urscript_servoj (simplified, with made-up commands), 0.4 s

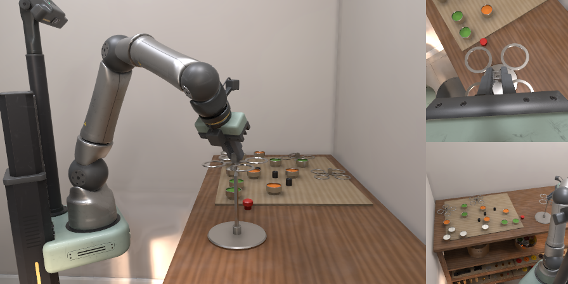R joints 40 19 -37 93 47 87 64, 337 -389 215, 53 31 -79, 51 -86 0, 15. Torso joints 387. Base. Camera -73 -1094 406, 44 88 -19, 89 -45 -3
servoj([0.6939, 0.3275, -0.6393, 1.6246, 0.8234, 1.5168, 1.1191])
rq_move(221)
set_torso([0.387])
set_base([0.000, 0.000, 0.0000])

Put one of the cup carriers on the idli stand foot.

servoj([0.6966, 0.3420, -0.6345, 1.6550, 0.8334, 1.4875, 1.0877])
rq_move(237)
set_base([0.000, 0.000, -0.0001])
